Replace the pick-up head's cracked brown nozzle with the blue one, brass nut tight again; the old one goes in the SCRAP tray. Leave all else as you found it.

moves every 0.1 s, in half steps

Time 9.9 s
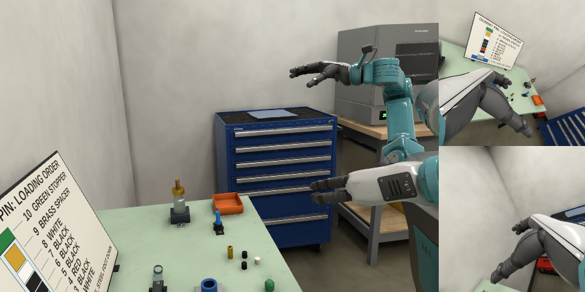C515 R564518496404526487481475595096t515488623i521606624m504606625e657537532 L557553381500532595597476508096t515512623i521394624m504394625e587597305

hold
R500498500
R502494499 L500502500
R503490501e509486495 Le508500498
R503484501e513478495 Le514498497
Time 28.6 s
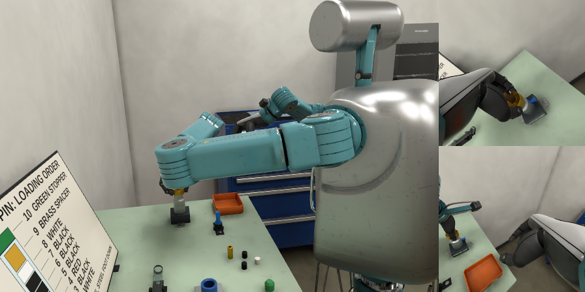C515 R516576518457584466438500578020t515522624i515571625m506543574e599561565 L468598486500600501595499530029t514475624i522430625m504431624e480554418

L500500500497394499500e514424589
L500500500497392499500e522426583
L500500500497392499500e528444578
L500500500497394499500e532464571
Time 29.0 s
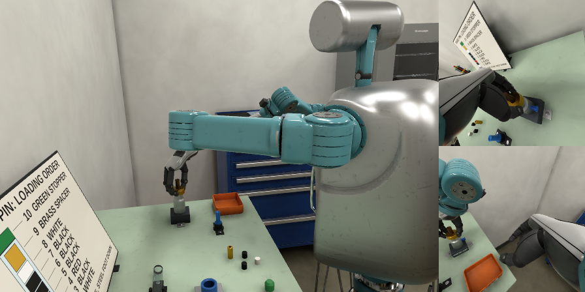C515 R516576518457584466438500578020t515522624i515571625m506543574e599561565 L468598486500600500556500583029t515475624i521430625m504431624e484540435

L500500500499396498500e531476561
L502500499500402500500e529480552
L500500500500436500500e521484532
hold
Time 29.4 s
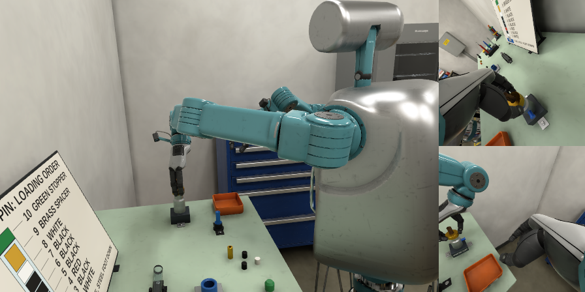C515 R516576518457584466438500578020t515522624i515571625m506543574e599561565 L468598485500600500494500600029t516475624i521430625m504432624e490536446

L500500500500496500500t503475492i499516496m501506498
Lt502481495i499512497m501504499
hold
Lt501485497i499510498m500503499
L500500500500502500500t501494499i500504499m500501499
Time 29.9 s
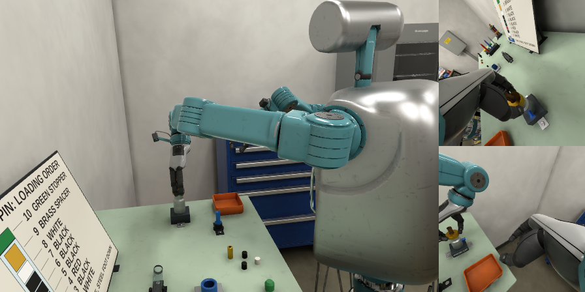C515 R516576518457584466438500578020t515522624i515571625m506543574e599561565 L468598485500600500492500600030t516476624i521430625m504431625e490536446

L502500499500506500500t500500499i500499500m500500499e500492500
L502500499500514500500t500501500i500499500m500499500e501482497
L500500500500526500500t500501500i500498500m500498500
L500500500500558500500t500502500i500498500m500497500
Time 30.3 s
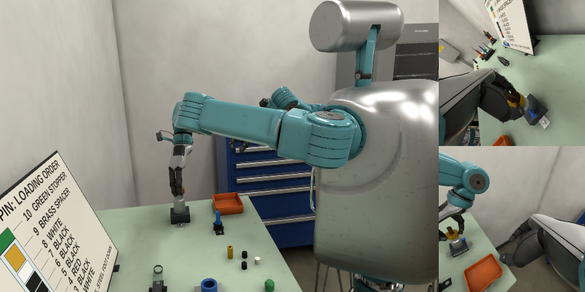C515 R516576518457584466438500578020t515522624i515571625m506543574e599561565 L468598485500600500508500600035t517478624i521427625m504430624e490533446

L500500500500590500500t499505500i500495500m500494500
L500500500500606500500t499506500m500495501
L500500500500610500500t499504500i500498500
L500500500499610498500t499501500e480464434
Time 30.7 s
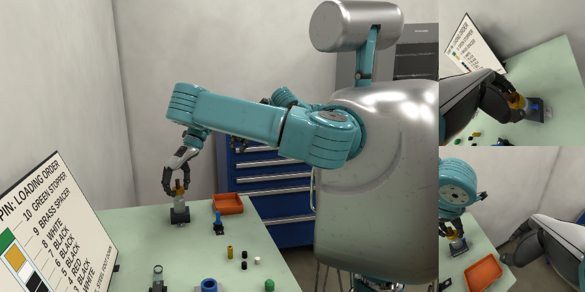C515 R516576518457584466437500578020t515522624i515571625m506543574e599561565 L468598485499600500568500573044t516483624i521423625m504424625e486527436

L502500499499608498500
L502500499500608500500
L500500500502610499500e482486408
L500500500501610497500
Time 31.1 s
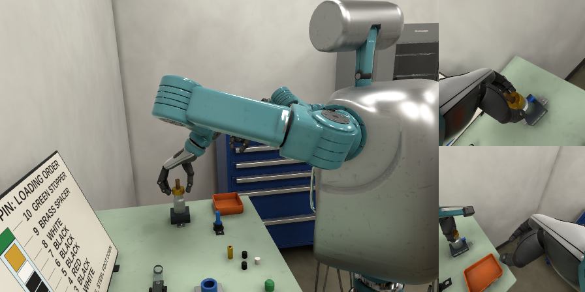C515 R516576518457584466437500578020t515522624i515571625m506543574e599561565 L468598486500600500600500491044t516483624i521424625m504424625e482522419

L502500499499610498500
L500500500500610500500
L499500498502608499500
L499500498502594499500
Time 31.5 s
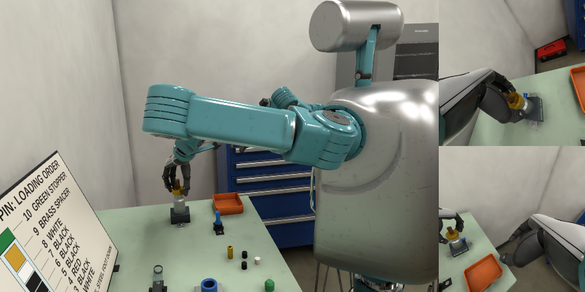C515 R516576518457584466437500578020t515522624i515571625m506543574e599561565 L469598485500600499570499428044t516483624i521424625m504424625e480524399

L497500499502576499500e505498466
L496500500501568497500
L496500502500564500500e497516486
L496500502500564500500e493544490
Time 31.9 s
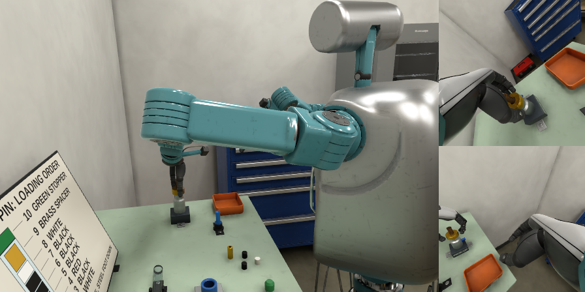C515 R516575518457584466437500578020t515522624i515571625m506543574e599561565 L468598486500600500518500402044t516483624i521424625m504424625e481526394

L497500499500566500500
L497500499500570500500
L500500500500578500500
L503500501500588500500
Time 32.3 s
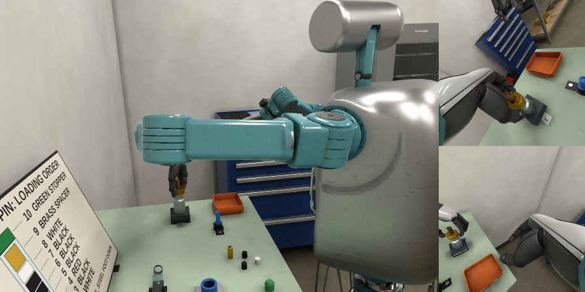C515 R516576518457584466438500578020t515522624i515571625m506543574e599561565 L468598485500600499466499406044t516483624i521424625m504424625e479535396

L503500501500600500500
L501502502500608500500e500524597
L501502502500610500500
L500500500500610500500
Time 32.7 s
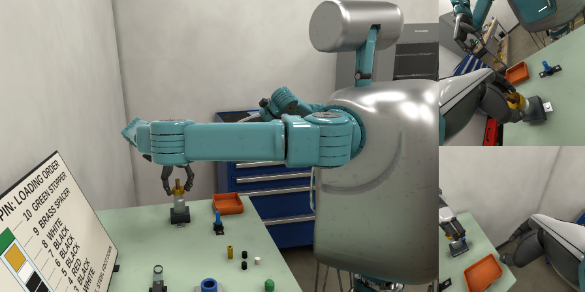C515 R516576518457584466438500578020t515522624i515571625m506543574e599561565 L468598485500600501410501457044t516483624i521424625m504424625e479542415

L500500500498612501500e532506632
L500500500498608501500
L501498502497574504500
L500500500497532504500
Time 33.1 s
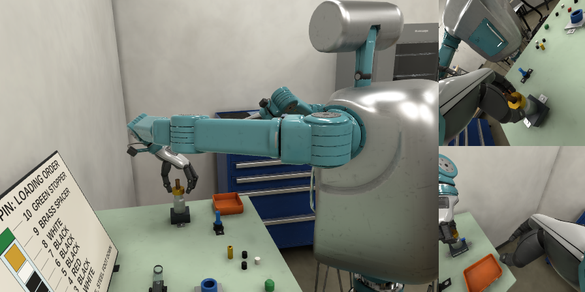C515 R516576518457584466438500578020t515522624i515571625m506543574e599561565 L469598486501600501402501519044t516483624i521424625m504424625e485543438

hold
hold
hold
hold
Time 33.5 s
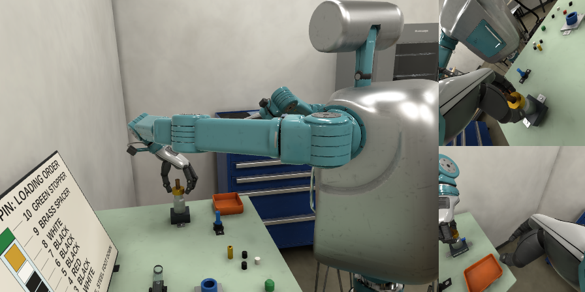C515 R516576518457584466438500578020t515522624i515571625m506543574e599561565 L468598486500600500402500519044t516483624i521424625m504424625e486543439

Lt500496500i500504500m500504500
Lt500490500i500510500m500510500
Lt500497500i500501500m500501500
Lt500491498i500504499m500502499
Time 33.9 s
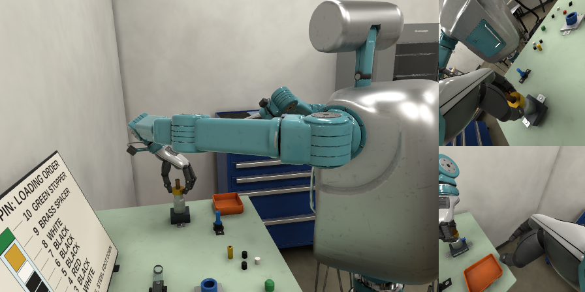C515 R516576518457584466438500578020t515522624i515571625m506543574e599561565 L468598485500600500402500519035t515479624i521429625m504429625e486543439

Lt501484496i500507498m500502498
Lt501481495i500510497m501505498
Lt501481496i500511498m500505499
hold
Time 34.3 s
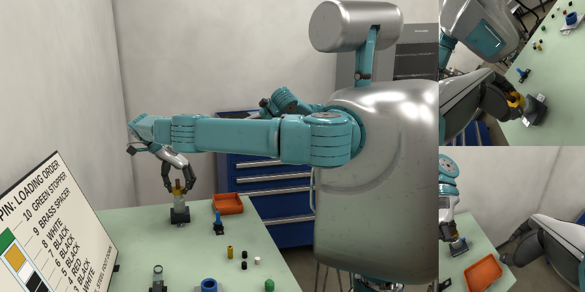C515 R516576518457584466438500578020t515522624i515571625m506543574e599561565 L468598486500600500402500519030t515476624i522430625m504432624e486543439

L502498499500484500500t502482496
L502500499500442500500e473494438
L500500500500404500500
L502500499500388500500
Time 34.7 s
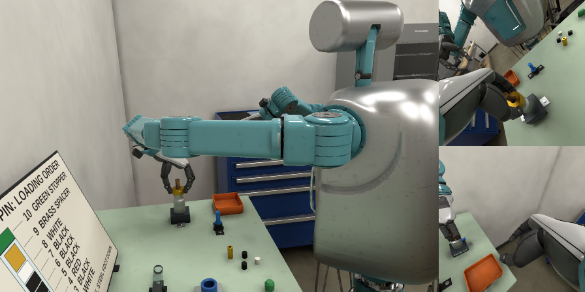C515 R516576518457584466437500578020t515522624i515571625m506543574e599561565 L468598485499600499404499472030t514476624i522430625m504432624e481542427

L502500499502384499500e475488367
L502500499502384499500
L502500499502390499500
L500500500502400499500e505464419
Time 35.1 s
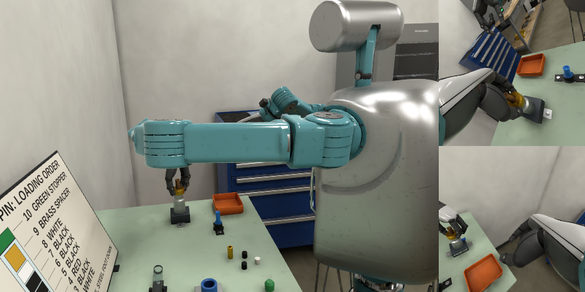C515 R516576518457584466437500578020t515522624i515571625m506543574e599561565 L468598485499600499454498411030t514476624i522430625m504431624e478539402

L500500500502408499500
L503500501502418499500t504482495i499511497e509452461
L503500501502428499500
L503500501502434499500
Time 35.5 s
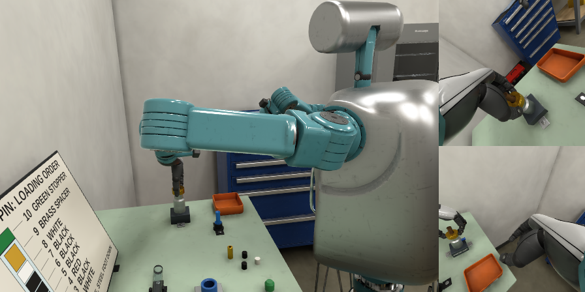C515 R516576518457584466438500578020t515522624i515571625m506543574e599562565 L468598485500600499510499401030t514476624i522430625m504431624e480529394

Re502500499 L503500501500434500500e504482498
Re502500499 L503500501500428500500e498514501
L501500502500424500500e493536508
L501500502501416502500t505482496m501504499
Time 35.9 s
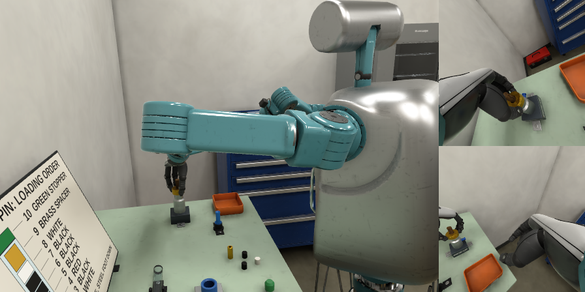C515 R516576518457584466438500578020t515522624i515571625m506543574e599562565 L468598485501600500559499419030t514475624i522430625m504431624e480530394

L501500502500402500500
L501500502498390501500
L501500502498386501500e501494603
L500500504498386501500
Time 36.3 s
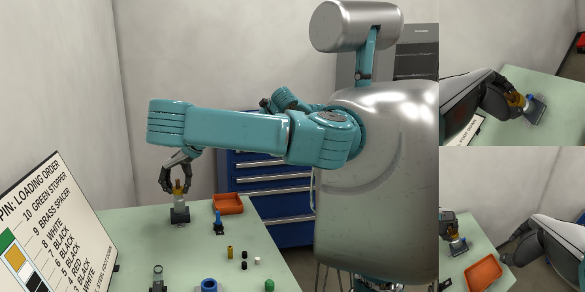C515 R516575518457584466438500578020t515522624i515571625m506543574e599562565 L468598485501600500599499484030t515476624i522430625m504431624e479531408

L499500503498386501500e515496609
L499500503498384501500
L501500502498384501500t505482495i499511497e526502595
L500500500498386501500e533490591
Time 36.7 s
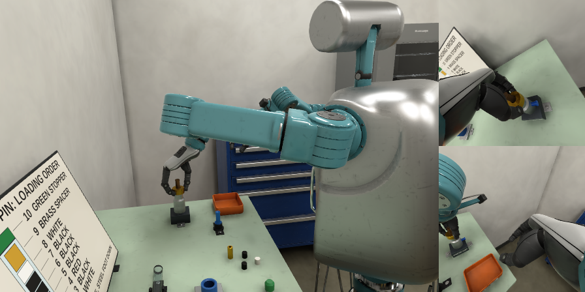C515 R516575518457584466438500578020t515522624i515571625m506543574e599561565 L468598485500600501578499563030t515476624i522430625m504431624e483531429

L500500500496386502500e540480587
L498500501497384499500e538494575
L498500501499384498500e533512564
L498498501500404500500
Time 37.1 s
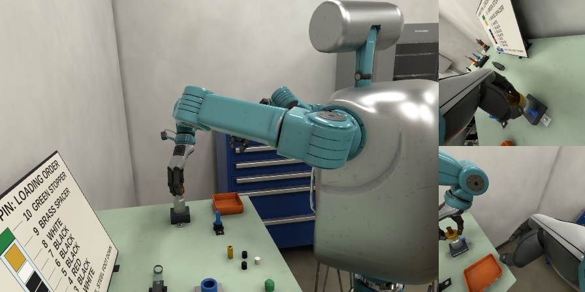C515 R516576518457584466438500578020t515522624i515571625m506543574e599562565 L468598485500600500507500600030t516476624i521430625m504431624e490530444

L500500500498446501500
hold
hold
Lt503485496i499510498
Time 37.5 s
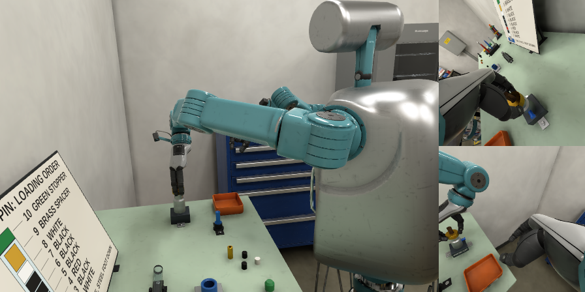C515 R516575518457584466438500578020t515522624i515571625m506543574e599562565 L468598486499600500492500600030t516476624i521430625m504431624e491532447

L499500498499506498500t501494499i500504500m500501500
L499500498499516498500t500501500i500499500m500499500
L499500498500528500500t500501500i500499500
L500500500502560499500t500501500i500498500m500498500e492470480
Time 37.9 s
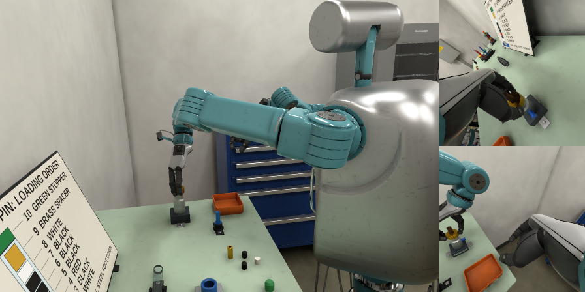C515 R516576518457584466438500578020t515522624i515571625m506543574e599562565 L468598485499600500503500600033t516478624i521428625m504430625e491531446

L500500500499592498500t500501500i500498500m500497500
L500500500499608498500t500505500i500496500m500495500
L500500500499610498500t499505500m500495500e483456446
L502500499500610500500i500498500
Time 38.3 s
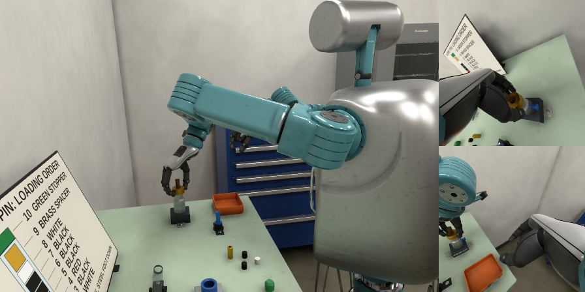C515 R516576518457584466437500578020t515522624i515571625m506543574e599562565 L468598485500600500576500565042t516482624i521424625m504425625e488522437

L502498499500610500500
L502500499499610498500t499500500
L502500499499610498500e473502399
L502500499502610499500
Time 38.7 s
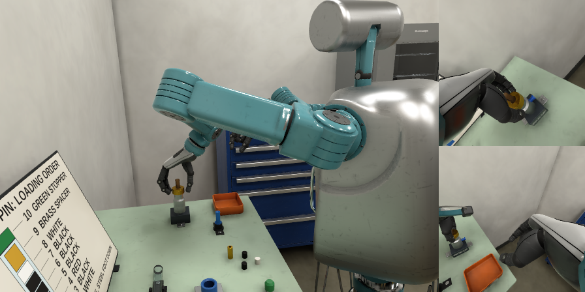C515 R516576518457584465437500578020t515522624i515571625m506543574e599561565 L468598485500600499599500488044t515483624i521424625m504424625e483519419

L500500500502608499500e479532389
L500500500502608499500
L497502499500606500500
L497500499500592500500
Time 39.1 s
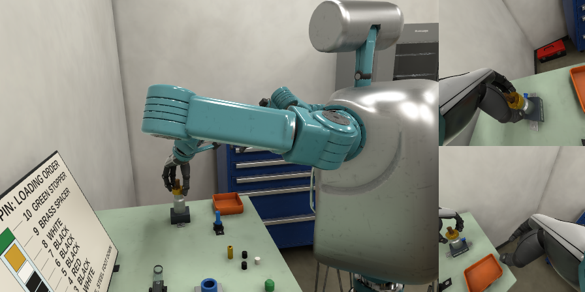C515 R516576518457584466437500578020t515522624i515571625m506543574e599562565 L468598485499600499562500422044t515483624i521424625m504424625e481524399

L497500499501576497500e504500469
L497500499501568497500
L496500502502566499500e496518488
L498502501500564500500e493546490
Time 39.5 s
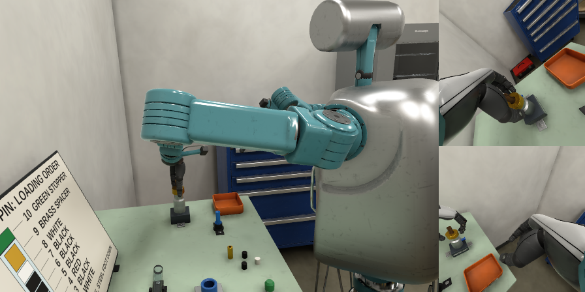C515 R516576518457584466438500578020t515522624i515571625m506543574e599561565 L468598485500600500517500401044t515483624i521424625m504424625e481526394

L497500499500564500500
L499500498500570500500
L500500500500582500500
L501500502500590500500
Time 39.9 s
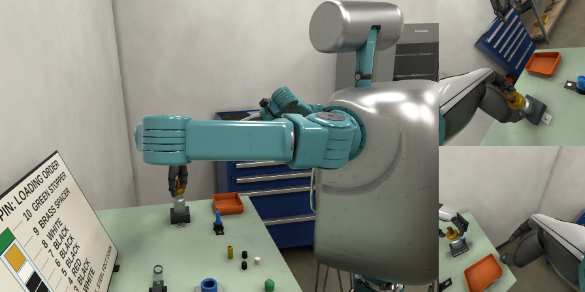C515 R516575518457584466438500578020t515522624i515571625m506543574e599562565 L468598485500600499472499404044t515483624i521424625m504424625e479536396

L501500502500600500500e494528577
L501500502500606500500
L501500502500610500500
L500502500500612500500e520510627
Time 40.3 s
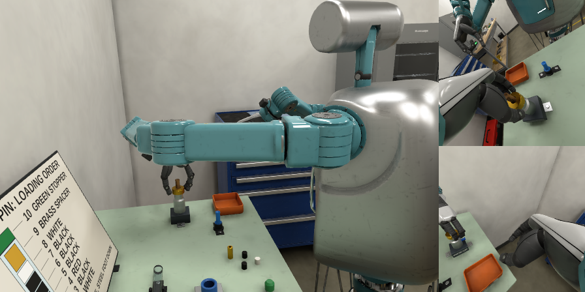C515 R516576518457584466438500578020t515522624i515571625m506543574e599562565 L468597485500600501409501459044t515483624i521424625m504424625e479542415

L500502500498612501500
L500500500499606503500
L503500501498570501500
L500498500497530504500
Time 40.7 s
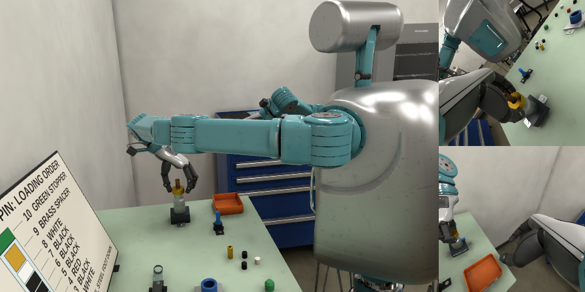C515 R516576518457584466438500578020t515522624i515571625m506543574e599562565 L469598486502600501402501519044t515483624i521424625m504424625e485543438

L497500499497506504500
hold
hold
Lt500497500i500502500m500501500
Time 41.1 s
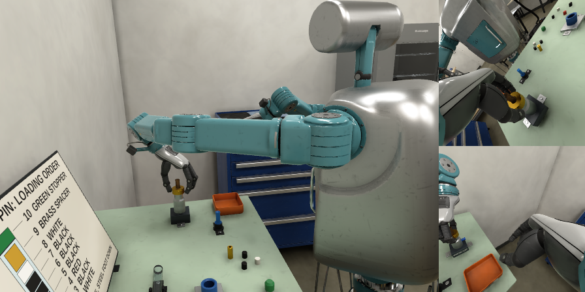C515 R516576518457584466438500578020t515522624i515571625m506543574e599562565 L468598486501600500402501520044t515483624i521424625m504424625e486543439

Lt500492500i500507500m500507500
Lt500496500i500505500m500505501
Lt500494499m500501500
Lt501489498i500505499m500500499
hold
L500500500500496500500
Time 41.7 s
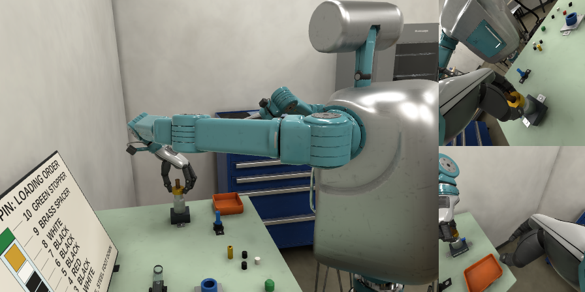C515 R516576518457584466438500578020t515522624i515571625m506543574e599562565 L468598485500600500402500519033t515477624i521429625m504428624e486543439

L502500499500460500500t501489498i499506499m500501500e480494456
L502500499500416500500t501487497i499507498m500502500
L501500497500392500500t502485496i499509498
L500500500500386500500t503483496i499510498m500502500e473486368
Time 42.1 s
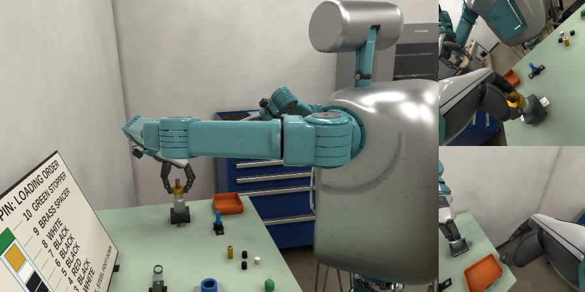C515 R516576518457584466437500578020t515522624i515571625m506543574e599562565 L468598485499600499405499470031t514476624i521429625m504430624e480542423

L501498502502384499500
L503498501502386499500t503482495i499514497m500505499
L502500499502396499500t503481495e502476407
L501500502503406501500e507456436
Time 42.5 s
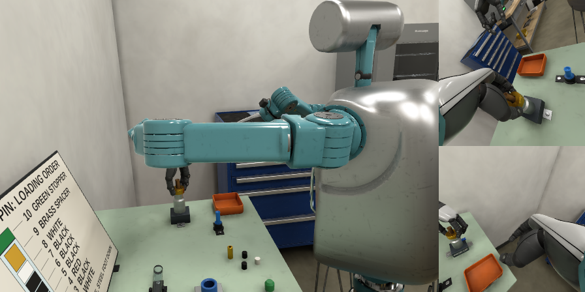C515 R516576518457584466437500578020t515522624i515571625m506543574e599562565 L468598485500600499456499410030t514476624i521430625m504431624e478538400

L501498502503414501500
L501498502502424499500
L501500502502430499500
L501500502500432500500e504470495
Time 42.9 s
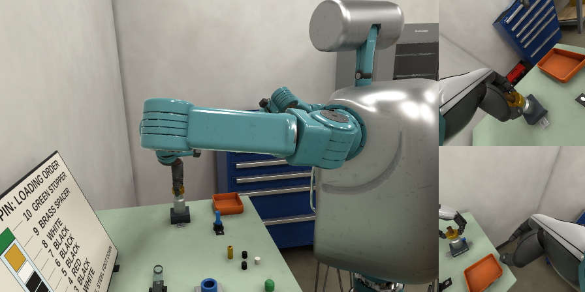C515 R516576518457584466437500578020t515522624i515571625m506543574e599561565 L468598485500600499506499400030t514476624i521430625m504431624e480528394

Re497502499 L503500501499430498500e500502500
L501500502499424498500e495530503
L498500501500418500500
L498500501501406502500
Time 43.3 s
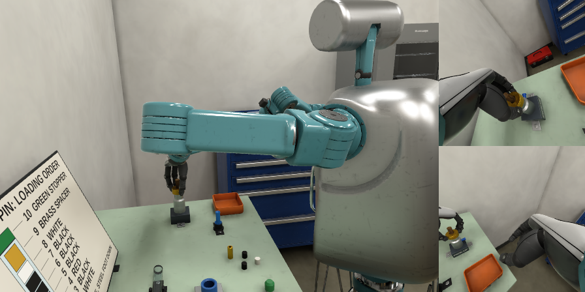C515 R516575518457584466437500578020t515522624i515571625m506543574e599561565 L468598485501600500555499416030t513475624i521430625m504431624e480531395

L499500503499392503500
L498500501498386501500
L498498501498384501500e504500604
L498500501498384501500e513492608
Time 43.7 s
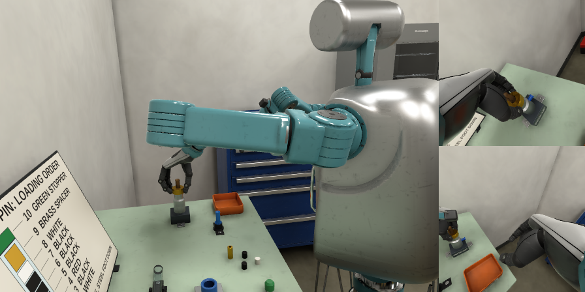C515 R516576518457584466438500578020t515522624i515571625m506543574e599562565 L468598485501600501598499478030t514475624i521430625m504431624e479531412

L498498501498384501500
L500498500498384501500t505481495e523508598
L500500500497384499500e531492592
L500500500497384499500e538480588
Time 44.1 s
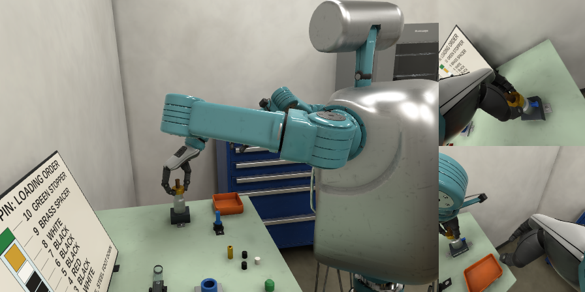C515 R516576518457584466438500578020t515522624i515571625m506543574e599562565 L468598485500600501575499566030t515476624i521430625m504431624e484530432

L500498500497386499500e538490579
L500498500497386499500e536504567
L500498500499392498500
L500498500499430498500
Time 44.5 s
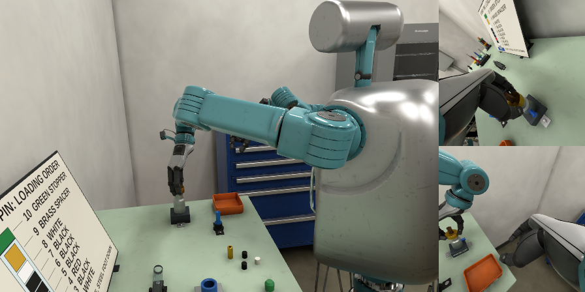C515 R516575518457584466438500578020t515522624i515571625m506543574e599562565 L468597485499600500504500600030t515476624i521430625m504431624e490531446

hold
hold
hold
Lt502490498i500507498m500502499
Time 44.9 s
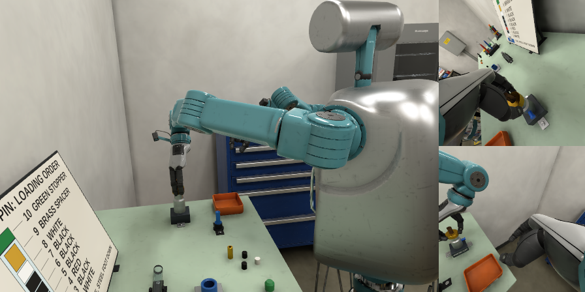C515 R516576518457584466438500578020t515522624i515571625m506543574e599562565 L468597485500600500493500600030t515476624i521430625m504431624e491533447

L502500499500504500500t499500500i500501500m500501500
L502500499500514500500t500501500i500499500m500499500
L500498500499530498500t500501500i500498500m500498500e500482496
L500500500499562498500t500501500i500498500m500497500
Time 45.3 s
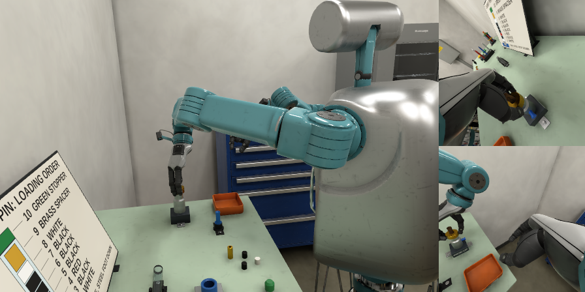C515 R516576518457584466437500578020t515522624i515571625m506543574e599562565 L468597485499600500504500600034t515478624i521428625m503430625e491531446

L500500500499592498500t500502500i500497500m500497500
R500500500 L502500499499606498500t500505500i500496500m500495500e483456450
L500498500500610500500
L502500499500610500500m501497501
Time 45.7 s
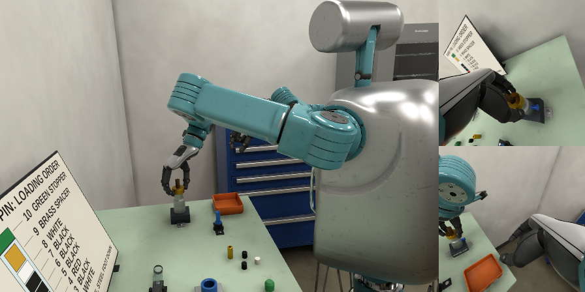C515 R516576518457584466437500578020t515522624i515571625m506543574e599562565 L468597485500600500577500564043t515482624i521424625m503424625e488522437

L502500499500610500500e481468429
L503500501499608498500
L503500501499608498500e473506404
L500502500501610497500
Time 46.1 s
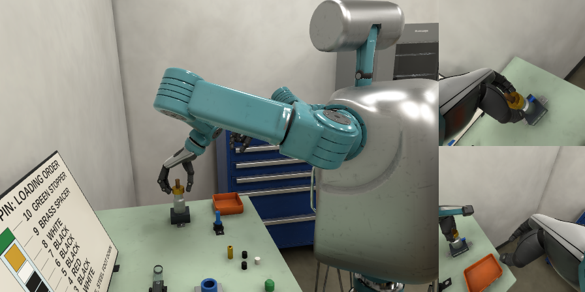C515 R516576518457584466438500578020t515522624i515571625m506543574e599562565 L468597486500600499599500489044t515483624i521424625m504424626e483519420

L499502498502610499500e479532389
L499500498502610499500
L499500498502606499500
L499500498501592497500
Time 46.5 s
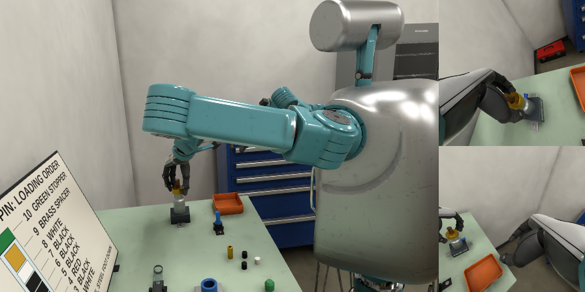C515 R516576518457584466437500578020t515522624i515571625m506543574e599562565 L469597485500600499562500422044t515483624i521424625m504424626e481524399

L497500499499576498500
L496500500500568500500
L496500502502564499500
L498500501502564499500e494542492
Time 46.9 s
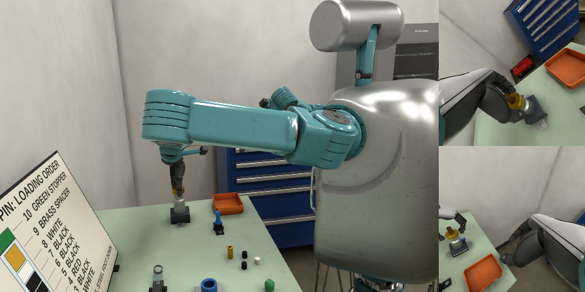C515 R516576518457584466438500578020t515522624i515571625m506543574e599562565 L468597486500600500517500401044t515483624i521424625m504424626e481526394

L497500499500566500500
L499502498500570500500
L500500500500580500500
L503500501500590500500
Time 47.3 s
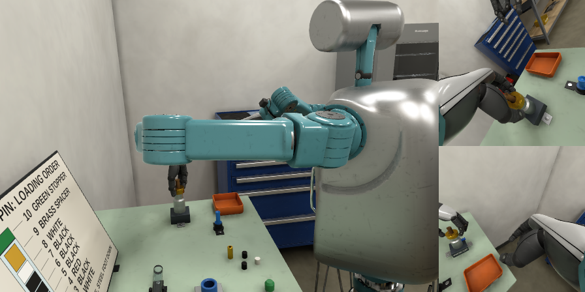C515 R516576518457584466438500578020t515522624i515571625m506543574e599562565 L468597485500600499472499404044t515483624i521424625m504424626e479536396

L501500502500600500500
L500502500500606500500e499522599
L500502500500610500500
L501500502500612500500
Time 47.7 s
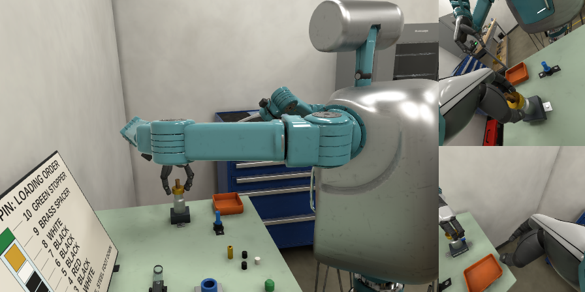C515 R516576518457584466438500578020t515522624i515571625m506543574e599562565 L468597485500600501409501459044t515483624i521424625m504424626e479542415

L501500502498612501500
L500500500499606503500e541498623
L500498500497570504500
L500498500497528504500
